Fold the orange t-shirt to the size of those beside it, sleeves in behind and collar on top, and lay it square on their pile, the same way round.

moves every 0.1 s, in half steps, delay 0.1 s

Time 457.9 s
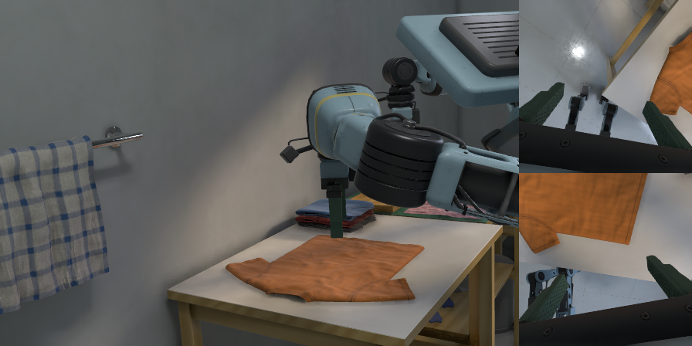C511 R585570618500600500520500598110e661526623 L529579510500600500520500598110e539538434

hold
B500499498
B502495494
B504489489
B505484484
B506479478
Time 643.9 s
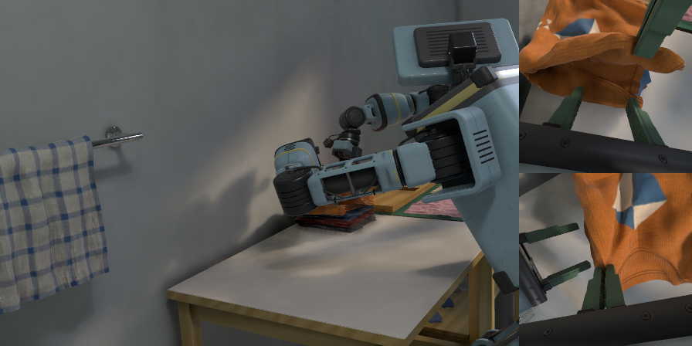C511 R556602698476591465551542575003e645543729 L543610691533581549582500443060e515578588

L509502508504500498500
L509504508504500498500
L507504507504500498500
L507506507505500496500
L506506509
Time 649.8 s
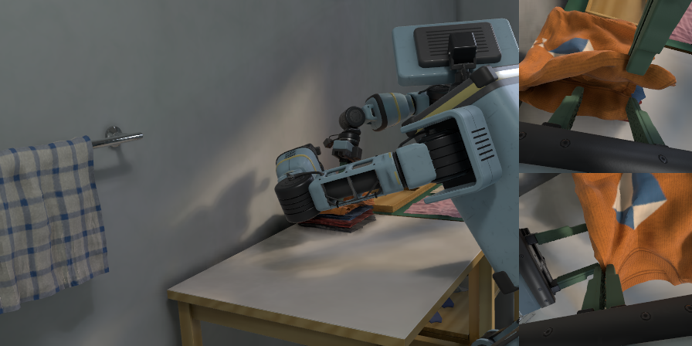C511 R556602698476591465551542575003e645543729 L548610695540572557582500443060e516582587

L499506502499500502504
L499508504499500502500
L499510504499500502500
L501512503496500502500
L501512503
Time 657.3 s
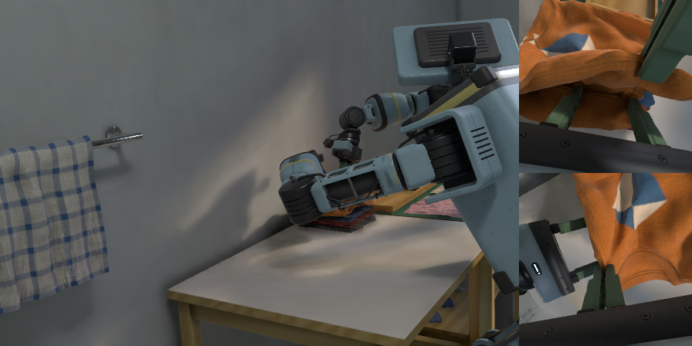C511 R556602698476591465551542575003e645543729 L549616699538574556582500443064e518584592

L497486493
R498500499 L494486491
R498500499501500498500 L492484487
R498498499 L490482483499500502497
R497498498504500498500 L487482477e488482479
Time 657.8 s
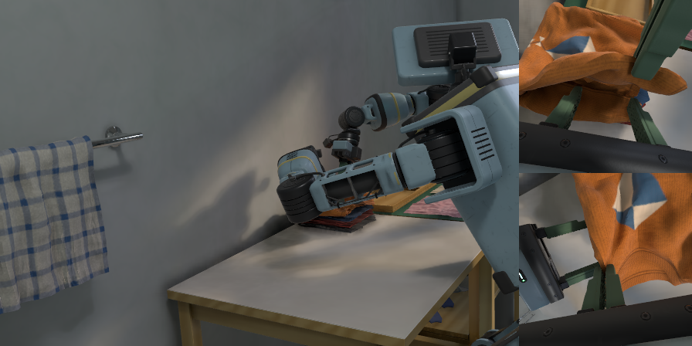C511 R556602698477591466552541575003e645543729 L548612697539573556582500443064e517583590

R498498496504500498500 L483482471499500502500
R496500495505500496500 L481484468
R496502495509500494500 L480486465496500502494
R494504491514500490500 L479486456496500502500
R491506484518500488500 L475484449495500504496
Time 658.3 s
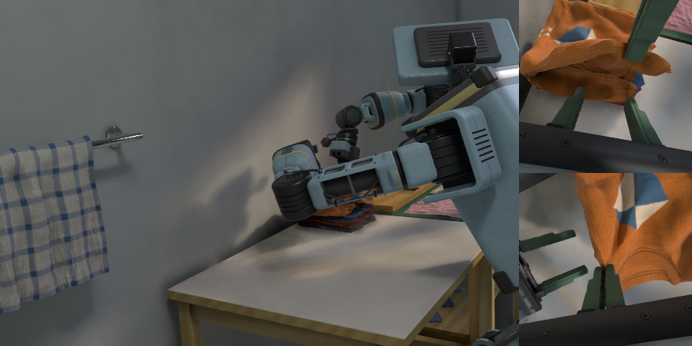C511 R555602697480594471553535577003e642541727 L543608688537575555582500443055e514580583

R489510480521500488500 L474486443493500503500
R490514483522500486500e453476463 L474486446493500503500
R490512486519500486500e456478462 L476488454495500504500
R493514488519500486500 L477490463494500505496
R495516489519500486500 L480490469492502504500
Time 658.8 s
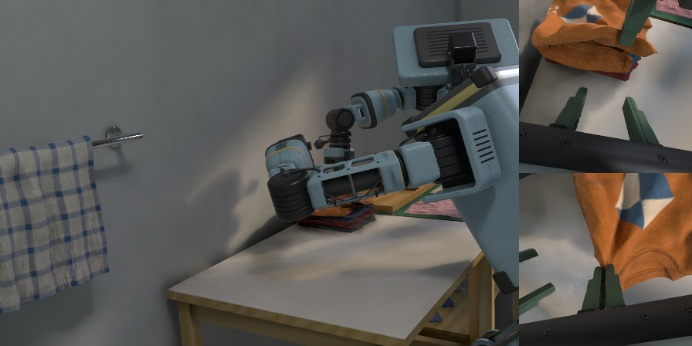C511 R553605692492599489556513582003e631536719 L536604675534579551583501444047e511576571

R496518492518500488500 L482492473492502504500
R496520495518500488500 L483494476492500504500
R496520495518500488500 L486494481492500504500
R498518496515500489500 L492494487494500505500
R499516497514500490500 L494496491495500504500e498486499
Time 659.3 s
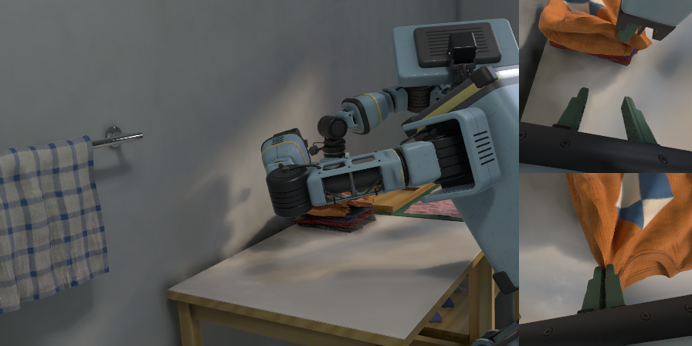C511 R552610690504600506556493582003e622535710 L532602668531584545582500443047e510573568

R500514500512500493500 L496498495496500502500e498488499
R500514500509500494500 L497496498496500502500
R502514501509500494500 L497498498
R502512501509500494500 L498498499
R502510501509500494500 L499500497499500502500
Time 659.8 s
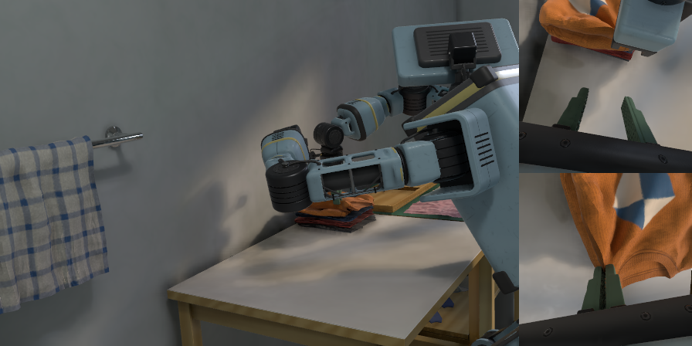C511 R552613690510598516556481581003e617536705 L531601667529586542582500443047e510571568

R502510501506500495500 L499500497
R501508503506500495500 L498498499497500501500
R501506503505500496500
R500504500504500498500
hold
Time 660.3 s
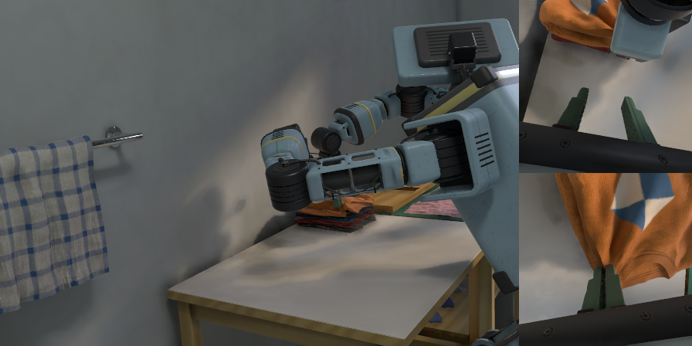C511 R552616691515597521555474580003e614537702 L531601667529586541582500443047e510570568

hold
hold
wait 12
R500500500500500500510
R500498500500500500518
hold
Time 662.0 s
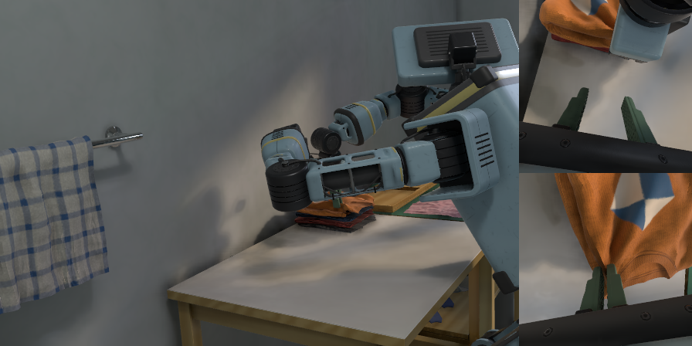C511 R552615691515597522555474579020e614537701 L531601667529586541582500443047e510570568

R500496500500500500508
R500492500
R499488497
R499488497
R500490500499500502500e503490499
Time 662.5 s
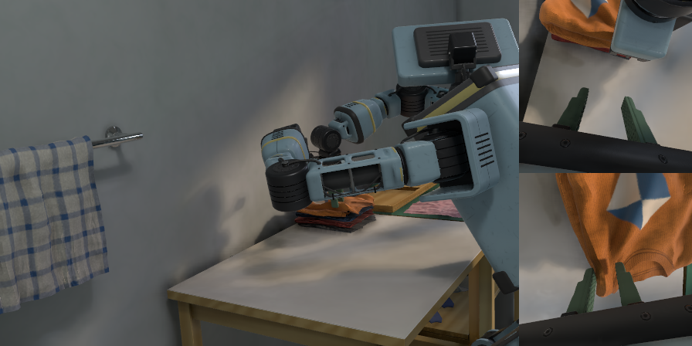C511 R552613691515597522555474579028e614536701 L531601667529586541582500443047e510570568

R500490500e504490501
R500490500497500501500e506492502
R500490500496500502500
R499488502
R500488500497500501500
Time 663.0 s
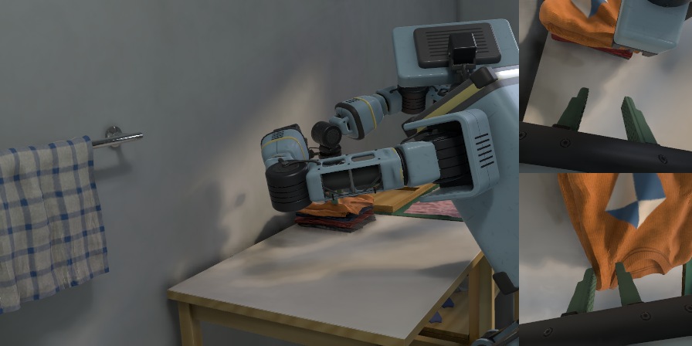C511 R552611691513597519555477580028e615535702 L531601667529586541582500443047e510571568

R500488500497500501500
R500486500498500503500
R502486501498500503503
R502486501496500502500
R500486500
